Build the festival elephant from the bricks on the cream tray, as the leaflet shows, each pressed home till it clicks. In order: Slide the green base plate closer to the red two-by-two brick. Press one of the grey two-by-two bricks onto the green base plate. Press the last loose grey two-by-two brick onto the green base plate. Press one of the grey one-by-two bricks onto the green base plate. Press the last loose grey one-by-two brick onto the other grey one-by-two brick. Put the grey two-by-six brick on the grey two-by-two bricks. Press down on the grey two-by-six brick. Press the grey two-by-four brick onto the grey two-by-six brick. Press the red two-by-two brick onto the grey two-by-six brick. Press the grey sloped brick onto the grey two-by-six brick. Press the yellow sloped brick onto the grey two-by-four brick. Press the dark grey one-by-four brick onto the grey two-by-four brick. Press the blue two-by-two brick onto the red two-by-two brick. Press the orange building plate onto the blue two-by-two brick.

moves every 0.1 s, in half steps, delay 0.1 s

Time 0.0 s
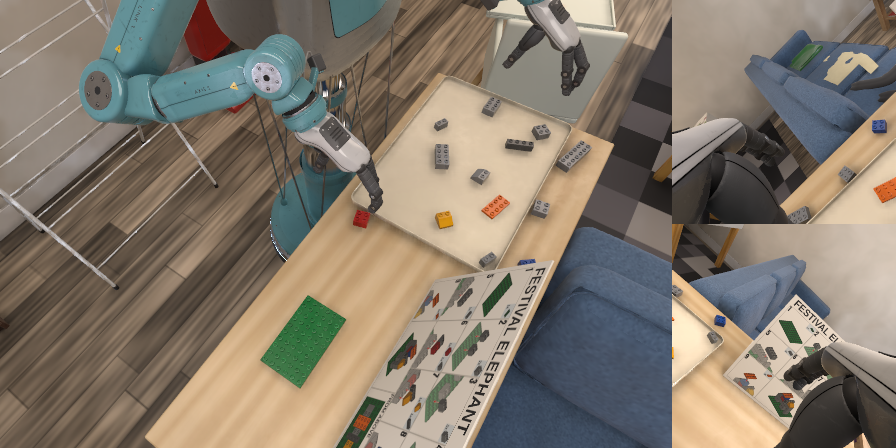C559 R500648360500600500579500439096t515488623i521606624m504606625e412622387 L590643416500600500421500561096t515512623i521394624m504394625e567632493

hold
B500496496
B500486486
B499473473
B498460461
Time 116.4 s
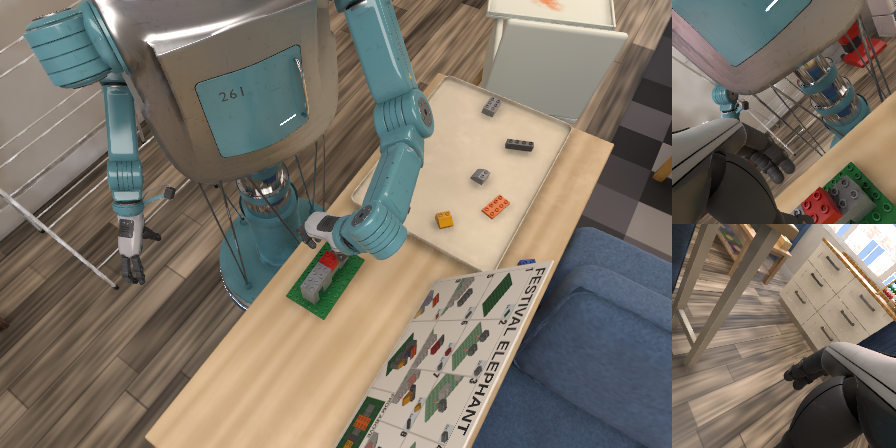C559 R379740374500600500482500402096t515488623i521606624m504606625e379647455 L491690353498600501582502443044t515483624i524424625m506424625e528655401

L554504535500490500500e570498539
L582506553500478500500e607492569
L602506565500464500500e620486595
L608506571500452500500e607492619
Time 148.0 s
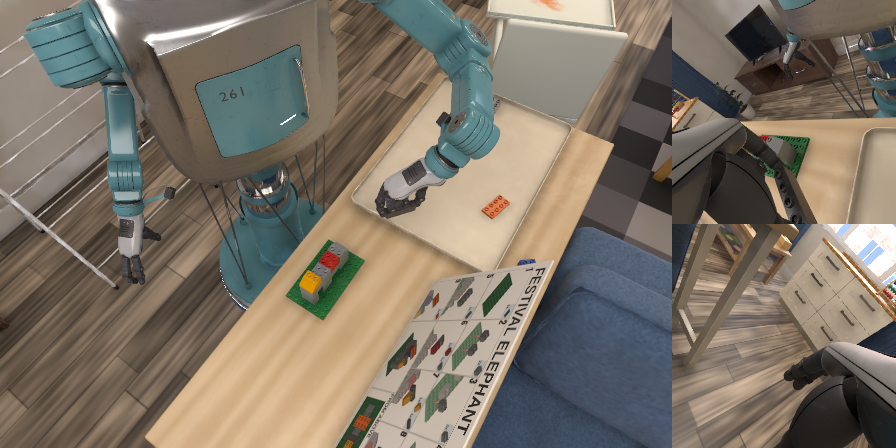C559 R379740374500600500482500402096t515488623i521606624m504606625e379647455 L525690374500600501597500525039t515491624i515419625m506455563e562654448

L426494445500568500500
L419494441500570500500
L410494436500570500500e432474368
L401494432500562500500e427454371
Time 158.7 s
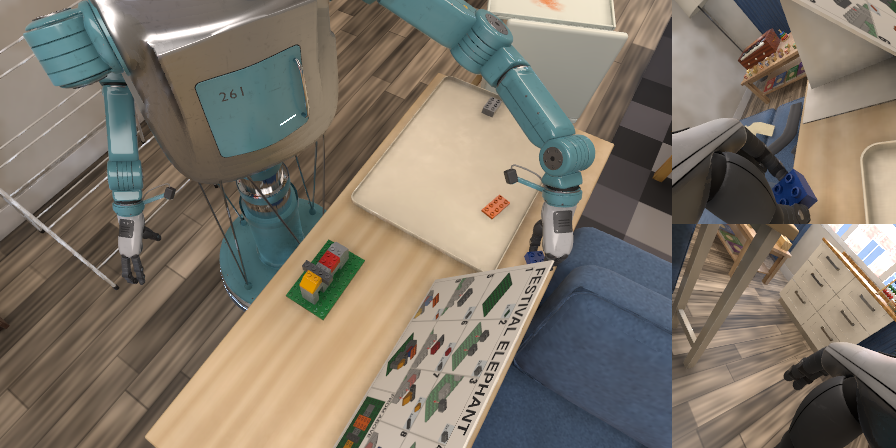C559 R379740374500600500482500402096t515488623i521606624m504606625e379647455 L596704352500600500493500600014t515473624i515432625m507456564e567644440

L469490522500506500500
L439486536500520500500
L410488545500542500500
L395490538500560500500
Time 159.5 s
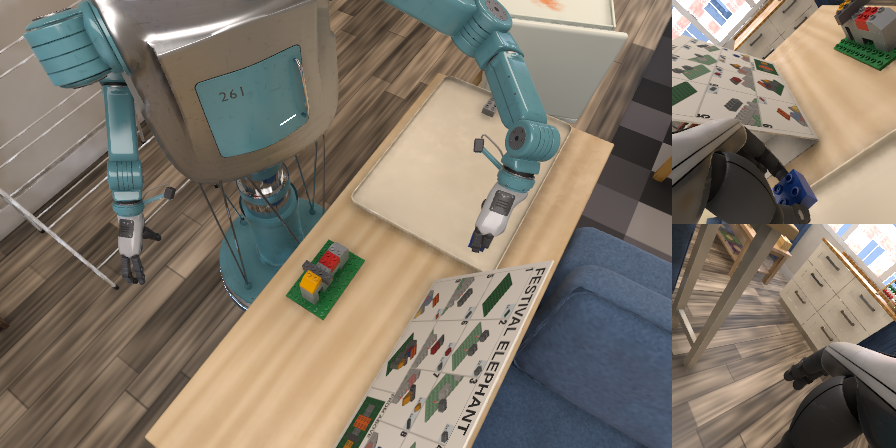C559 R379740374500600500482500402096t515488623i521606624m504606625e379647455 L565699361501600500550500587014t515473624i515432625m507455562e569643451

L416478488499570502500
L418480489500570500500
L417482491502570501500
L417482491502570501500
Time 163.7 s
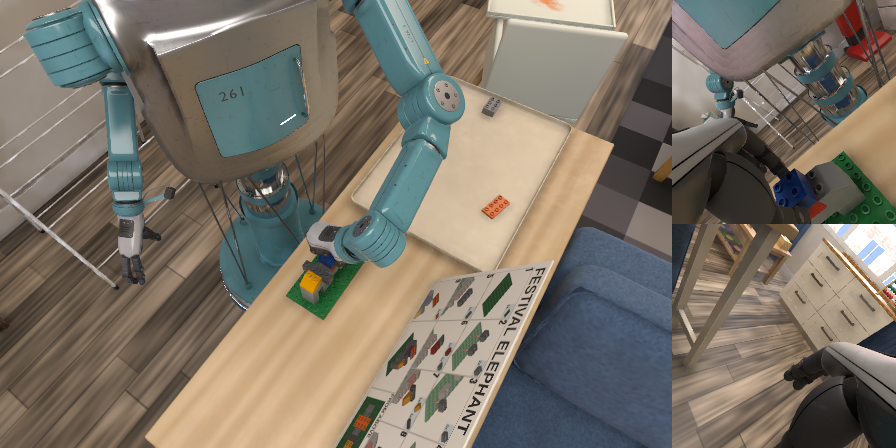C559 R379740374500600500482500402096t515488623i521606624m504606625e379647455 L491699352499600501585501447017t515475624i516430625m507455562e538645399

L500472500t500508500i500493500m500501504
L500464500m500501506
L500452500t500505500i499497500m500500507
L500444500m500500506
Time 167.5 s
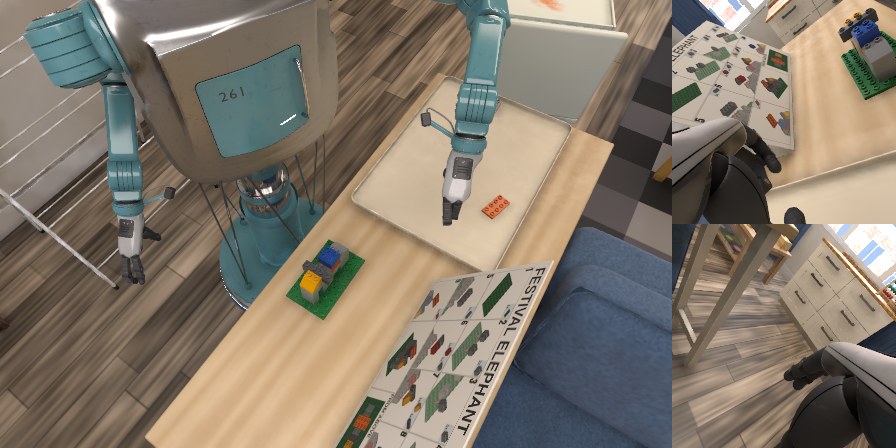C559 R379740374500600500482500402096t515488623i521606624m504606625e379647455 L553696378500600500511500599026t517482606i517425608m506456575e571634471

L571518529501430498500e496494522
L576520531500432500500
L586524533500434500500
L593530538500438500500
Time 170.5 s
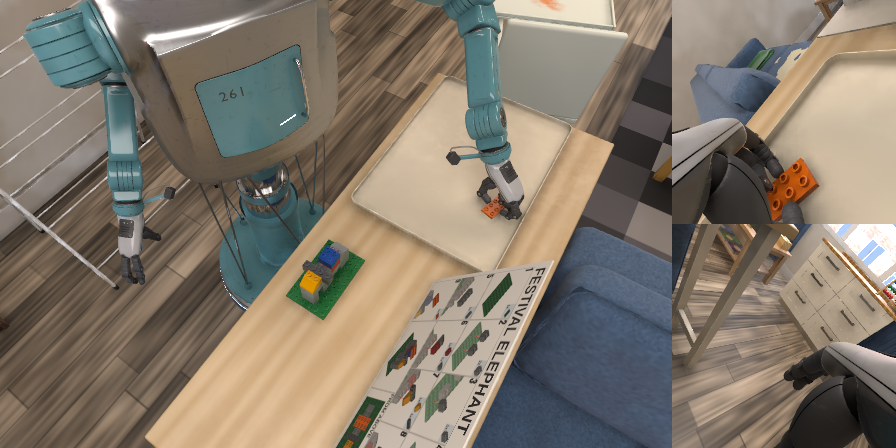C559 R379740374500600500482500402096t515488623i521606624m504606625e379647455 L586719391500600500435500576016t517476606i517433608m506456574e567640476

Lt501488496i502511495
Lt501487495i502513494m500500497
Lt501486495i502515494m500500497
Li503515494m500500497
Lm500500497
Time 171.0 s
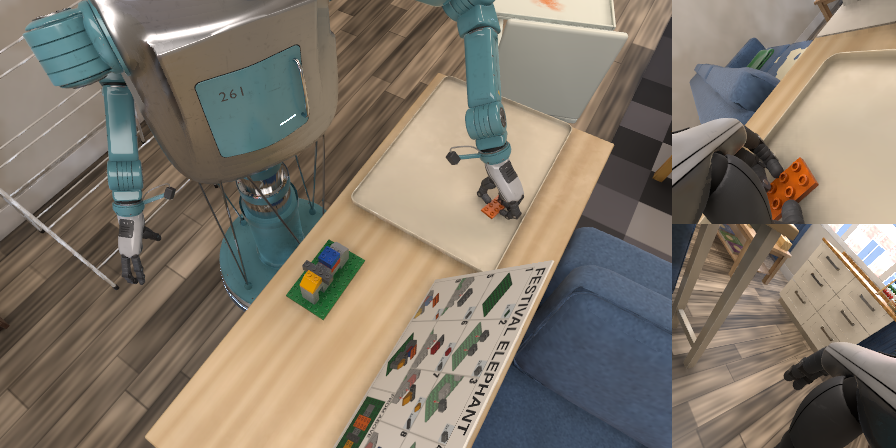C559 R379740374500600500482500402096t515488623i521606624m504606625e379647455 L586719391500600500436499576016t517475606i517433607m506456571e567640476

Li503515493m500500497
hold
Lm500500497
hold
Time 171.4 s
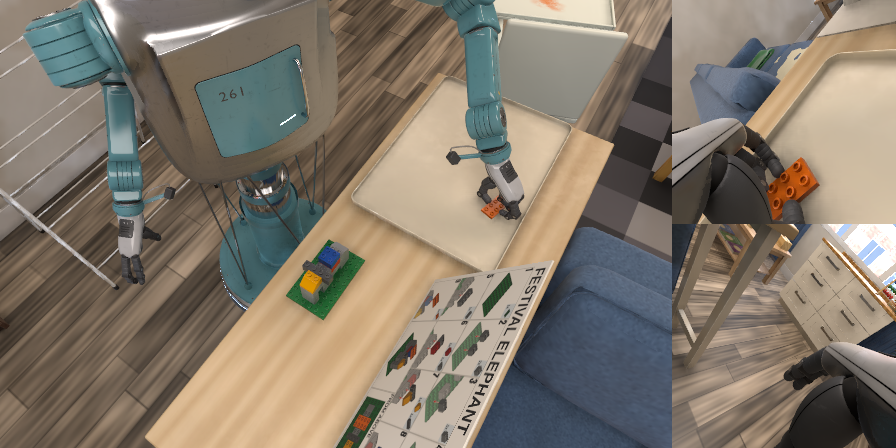C559 R379740374500600500482500402096t515488623i521606624m504606625e379647455 L586719391500600501435499576016t517475607i518433608m506456567e567640476

Lm501500497
hold
L500502500
L500498500
L500492500
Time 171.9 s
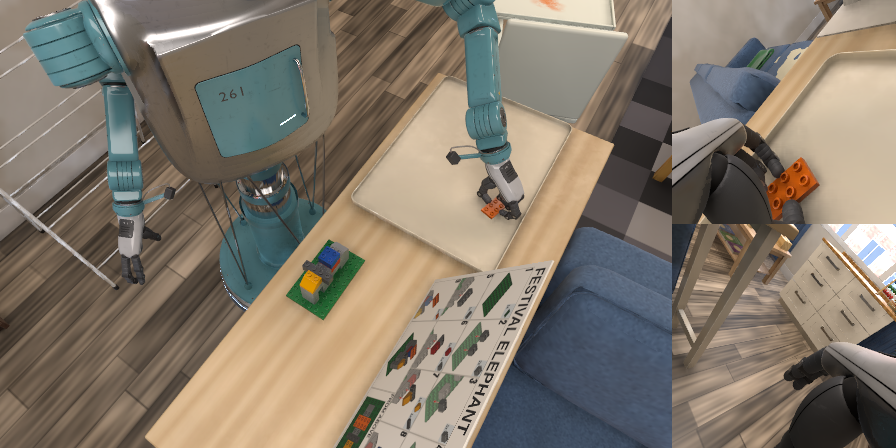C559 R379740374500600500482500402096t515488623i521606624m504606625e379647455 L586719391499600501435499576016t517475607i518433608m507456563e567640476

L500484500m500499499
L500478500
L500472500
L500464500
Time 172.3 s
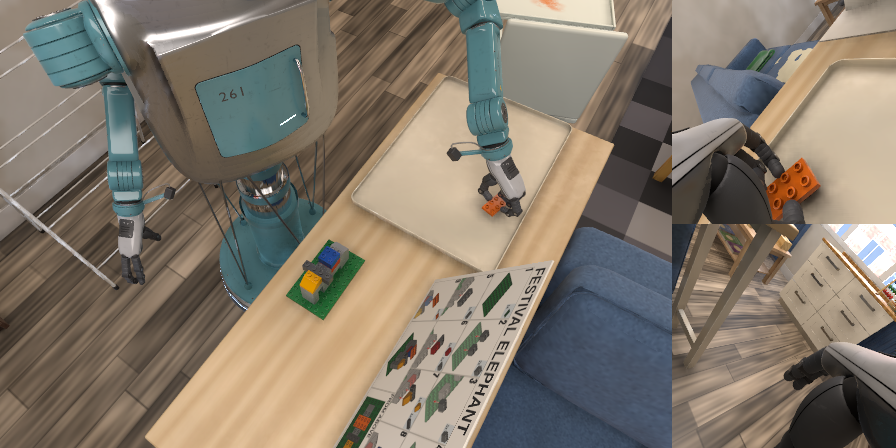C559 R379740374500600500482500402096t515488623i521606624m504606625e379647455 L586714391500600501435499576016t517475607i518433608m507455562e568637477

L500454500
L500462500
L501480498
hold
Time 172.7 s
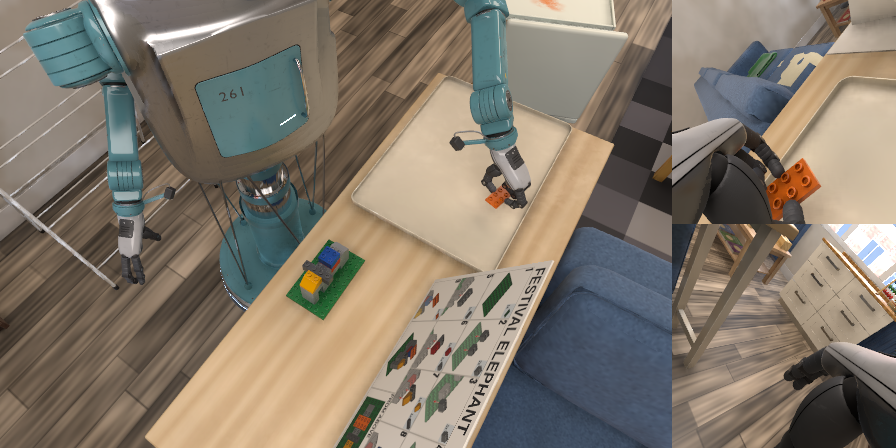C559 R379740374500600500482500402096t515488623i521606624m504606625e379647455 L586707391500600500436499576016t517475607i518433608m507455562e569633478

L500500500
hold
L492500500
L478496496
L455492491500506500500
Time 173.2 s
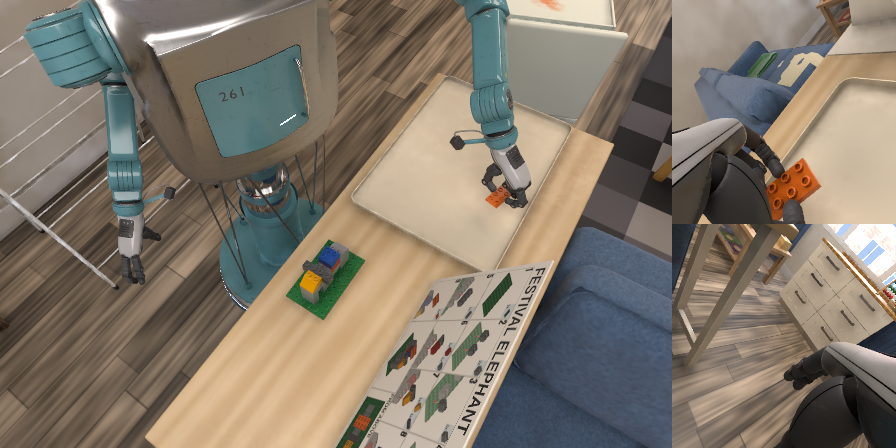C559 R379740374500600500482500402096t515488623i521606624m504606625e379647455 L585707391500600501435499576016t517475607i518433608m507455562e569633478

L432486489500514500500
L415484486499522502500
L404482485499530502500e502502494
L399482483499538502500
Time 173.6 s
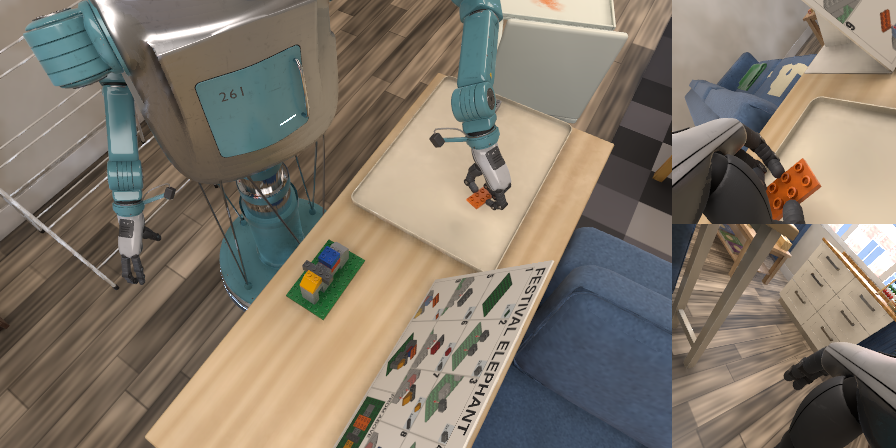C559 R379740374500600500482500402096t515488623i521606624m504606625e379647455 L572704389499600500443499582016t517475607i518433608m507455562e569634478

L397480482499544502500
L397480482501546504500
L399482481501548504500
L400484473501550504500
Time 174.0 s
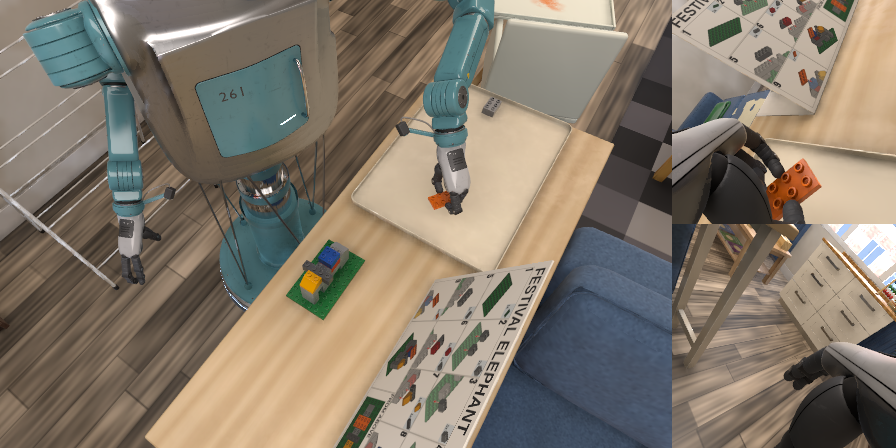C559 R379740374500600500482500402096t515488623i521606624m504606625e379647455 L550700385498600501470499595016t517475607i518433608m507455562e569637476

L402484465501552504500
L404484457501552504500
L408488450501550504500
L412490445501548504500
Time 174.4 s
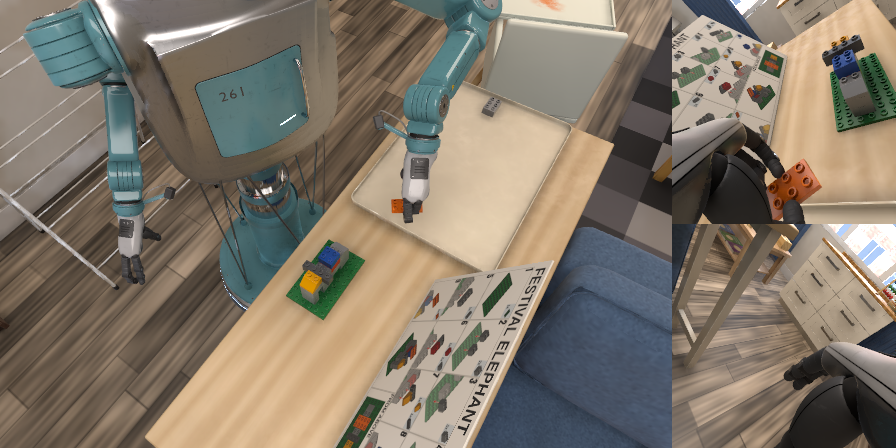C559 R379740374500600500482500402096t515488623i521606624m504606625e379647455 L529697378496600502508498600016t517475607i518433608m507455562e567644465

L412490443501546504500
L413490441501542502500
L411490441501536502500
L415492442501530502500e463514404
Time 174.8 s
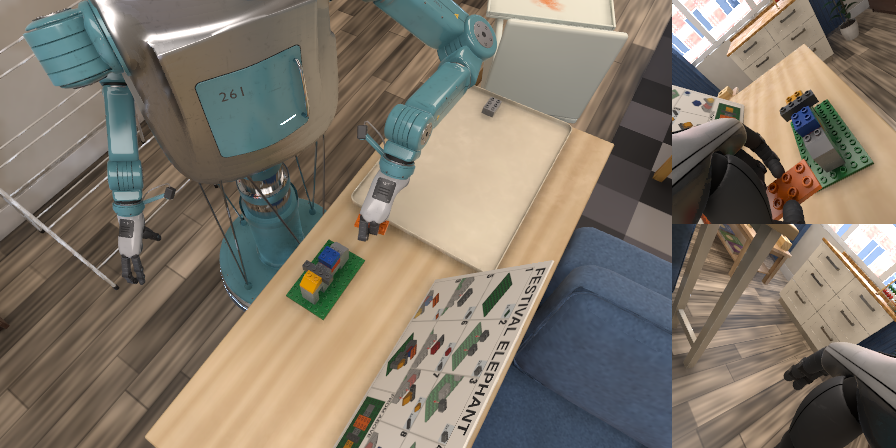C559 R379740374500600500482500402096t515488623i521606624m504606625e379647455 L508694364495600505544497590016t517475607i518433608m507455562e561653440

L422496446499522502500e461510414
L438504457500512500500
L458512471
L477514485
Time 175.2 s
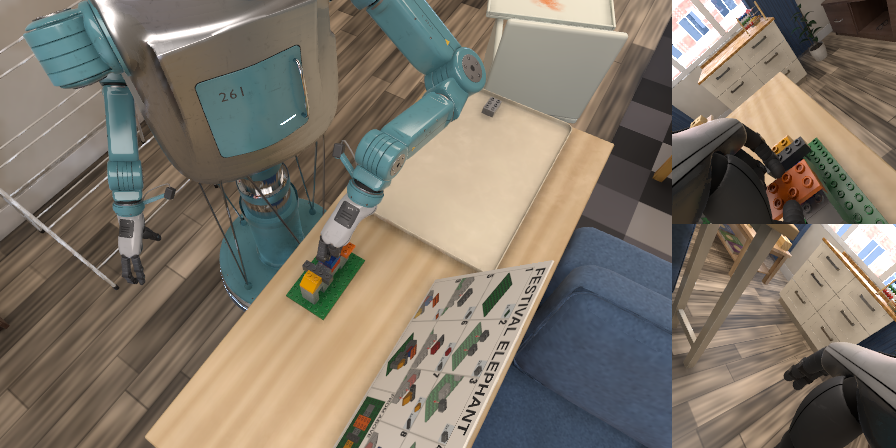C559 R379740374500600500482500402096t515488623i521606624m504606625e379647455 L494694354496600507556497583016t517475607i518433608m507455562e554655427

L491512495
L498508499
Lt501485493i502514494
hold
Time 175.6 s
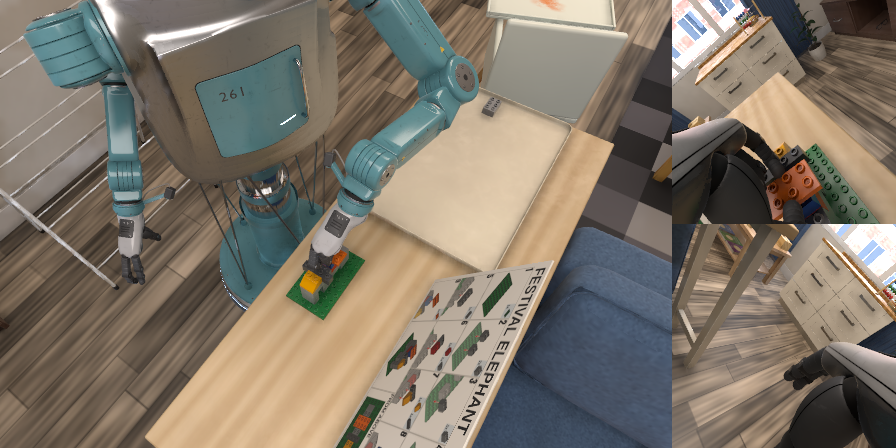C559 R379740374500600500482500402096t515488623i521606624m504606625e379647455 L491697352496600507556497583016t517475607i518433608m507455562e552657425

hold
hold
hold
hold
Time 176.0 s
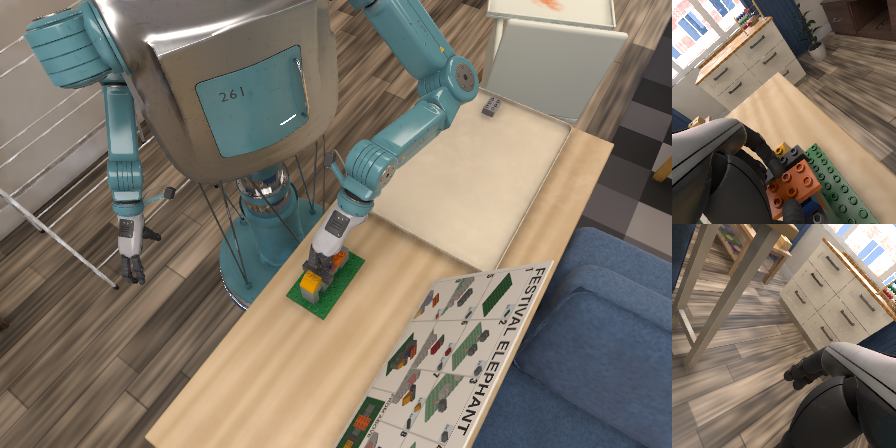C559 R379740374500600500482500402096t515488623i521606624m504606625e379647455 L491697352495600506556497583016t517475607i518433609m507455562e552657425

hold
L502500501502500509500
L502500501504500516500
L502500499502498513500
hold
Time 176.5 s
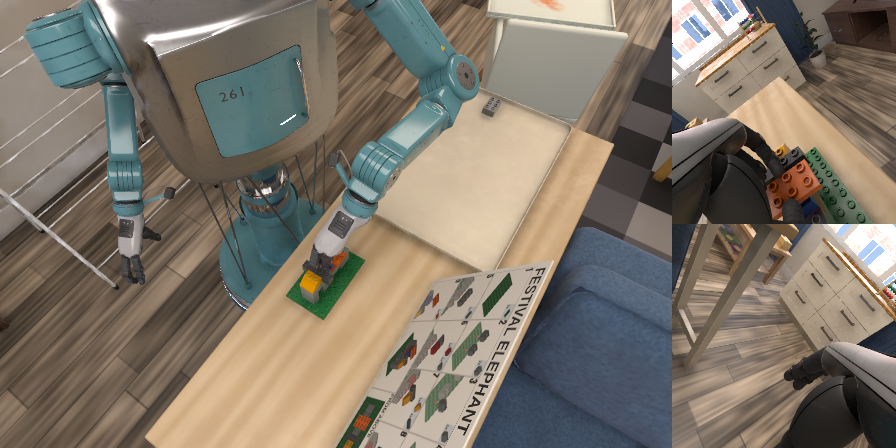C559 R379740374500600500482500402096t515488623i521606624m504606625e379647455 L491697353489599508556500583016t517475607i518433609m507455562e552657426

L500502500
L499504502
L499506502
L500508500
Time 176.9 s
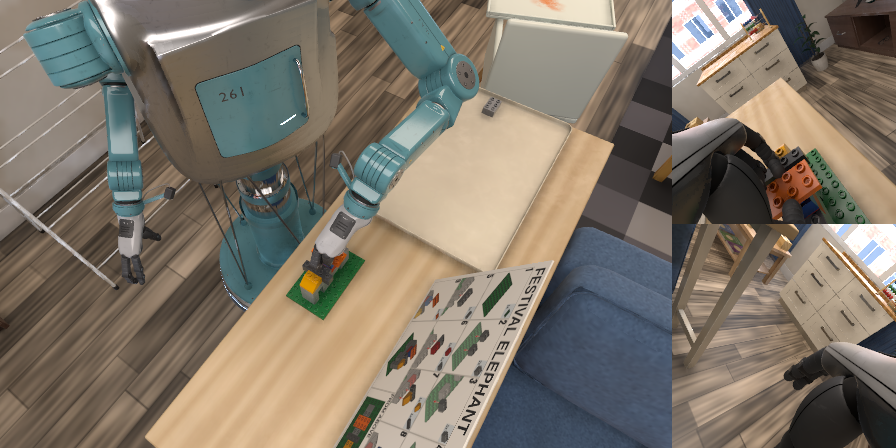C559 R379740374500600500482500402096t515488623i521606624m504606625e379647455 L491697353487599508555500584016t517475607i518433609m507455562e552657427

L500510500
L500512500
L500518500
L500520500
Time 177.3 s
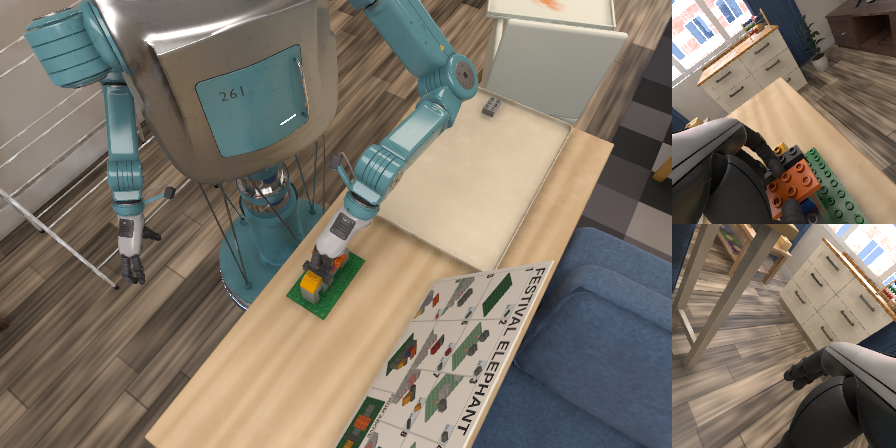C559 R379740375500600500482500402096t515488623i521606624m504606625e379647455 L491699353487599507555501584016t517475606i518433608m507455562e552658427

L500516500
hold
hold
hold
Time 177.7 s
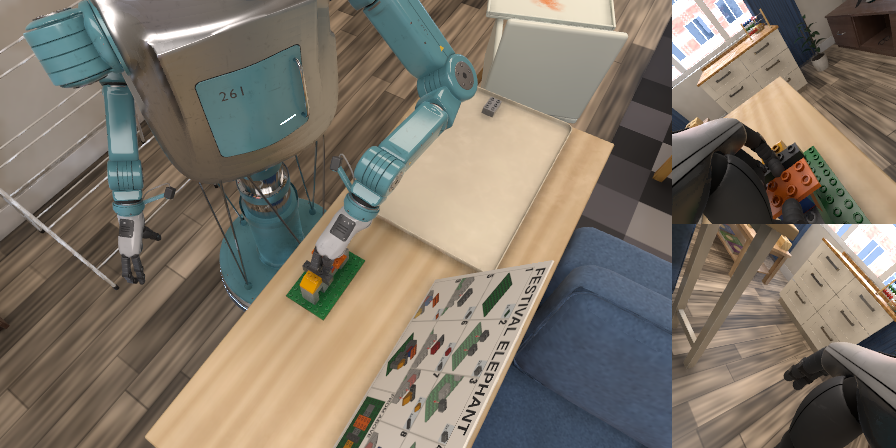C559 R379740375500600500482500402096t515488623i521606624m504606625e379647455 L491699352487599507555501584015t518474606i518433608m507455562e552658427

hold
L500506500t500493498i500508497
L498500499500500500500t501500500i500501500
Lt500501500i500499500
Lt500502500i500498500
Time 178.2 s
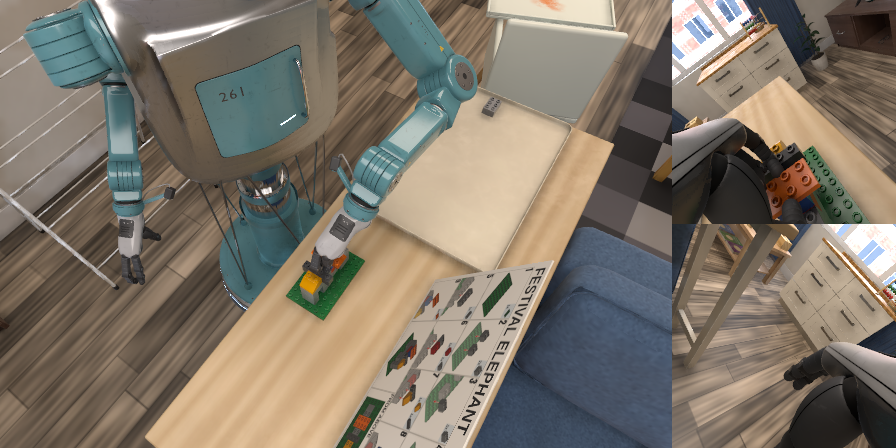C559 R379740374500600500482500402096t515488623i521606624m504606625e379647455 L490699352487599507555501584017t518475606i518432608m507455562e552658427

L500500500t499503500i500498500
L500498500t499504501i500498500
L500492500t498508501i499491500m500501504
L500484500t499506500i499492499m500502507
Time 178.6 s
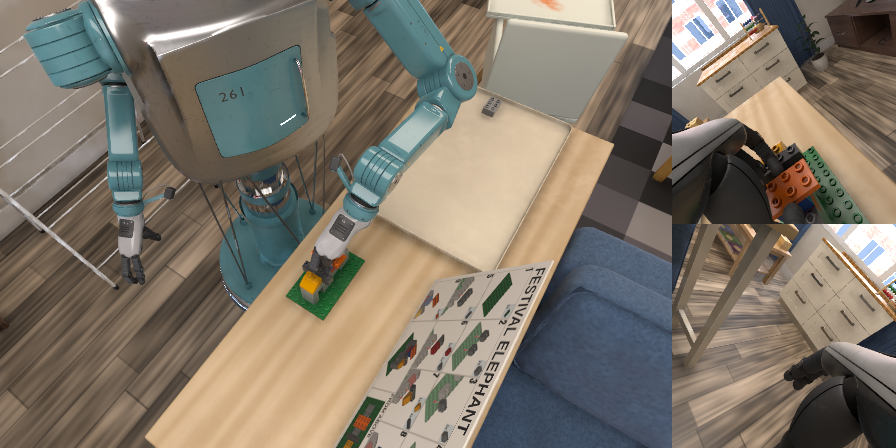C559 R379740374500600500482500402096t515488623i521606624m504606625e379647455 L490699352487599507555501584022t517479607i518430608m507455562e552658427

L500474500m499501509
L500464500i499499500
L501450502497500497500m500500504
L500438508494500492500m500500503
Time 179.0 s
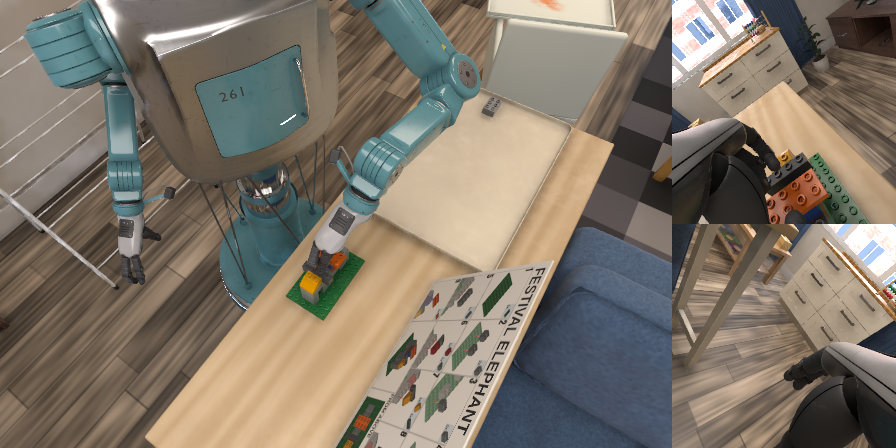C559 R379740374500600500482500402096t515488623i521606624m504606625e379647455 L490692353487599507555501584029t516483607i516423608m506457572e553656426

L499424518491500487500
L500418529490500483500
L502430530494500486500
L503452524498500493500
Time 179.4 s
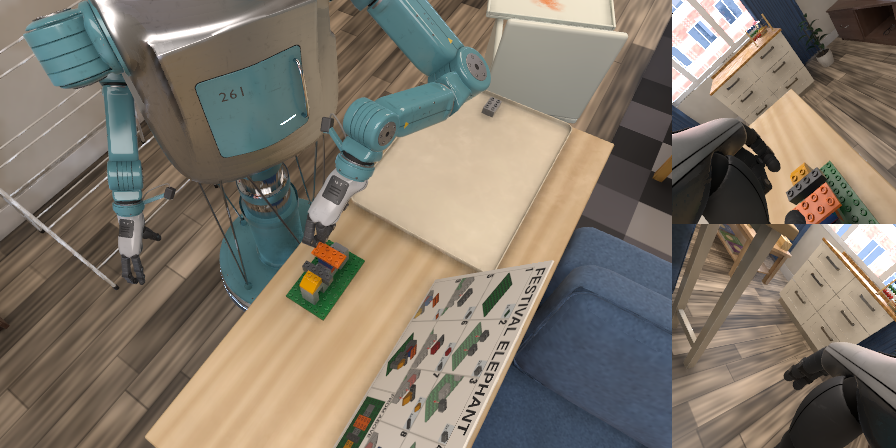C559 R379740374500600500482500402096t515488623i521606624m504606625e379647455 L491675358498600500555501584029t516484607i516423608m506457574e557650423

L502476513499500498500
hold
hold
L498500499
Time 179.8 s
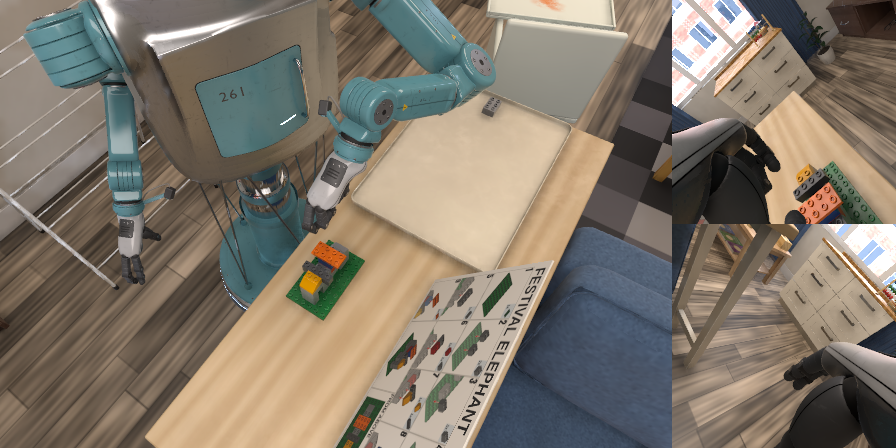C559 R379740374500600500482500402096t515488623i521606624m504606625e379647455 L491672359500600499555501584029t516484607i516423608m506457574e558649423

hold
hold
hold
hold
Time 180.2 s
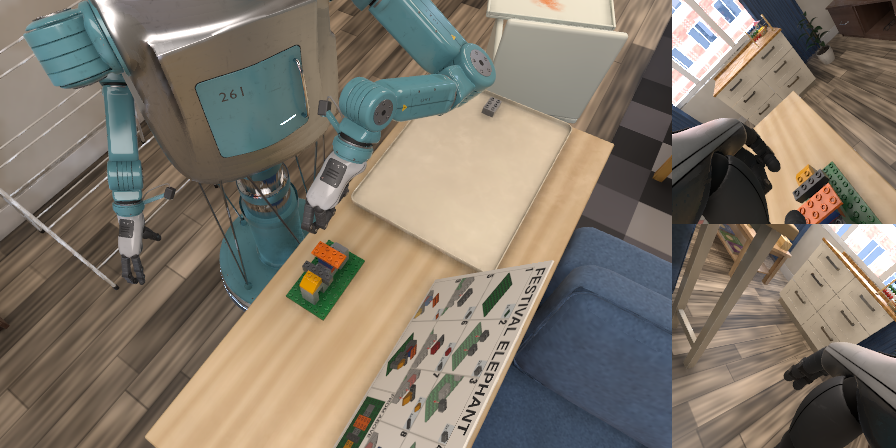C559 R379740374500600500482500402096t515488623i521606624m504606625e379647455 L491672359500600499555501584029t516484607i516423608m506457574e557649423

hold
hold
hold
hold
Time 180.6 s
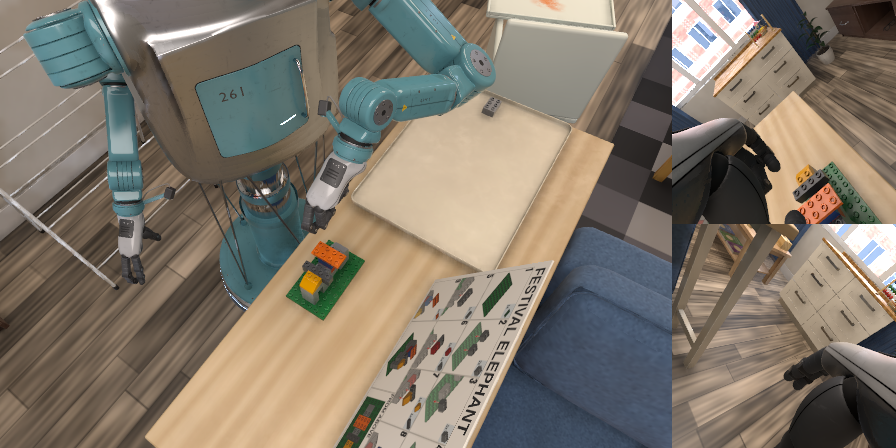C559 R379740374500600500482500402096t515488623i521606624m504606625e379647455 L491672359500600499555501584029t516484607i516423608m506457574e557649423

done
